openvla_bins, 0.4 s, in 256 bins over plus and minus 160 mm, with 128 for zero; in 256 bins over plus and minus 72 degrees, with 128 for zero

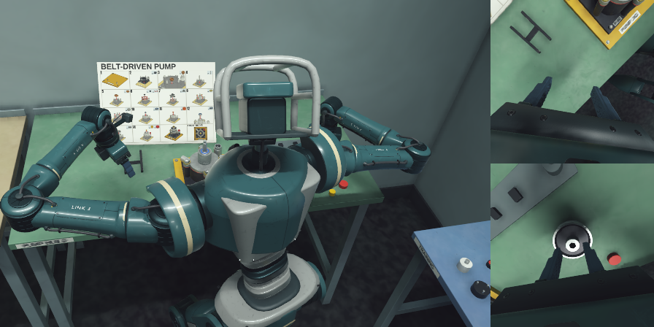R 267 -30 1559, -7 73 68, 99 12 -3, 40. L -369 6 1308, 12 60 79, 68 54 -50, 75. Base. Camera 1082, 7 -73 -68

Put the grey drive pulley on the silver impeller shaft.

127 135 135 128 128 128 94 128 128 128 128 128 128 174 128 128 128
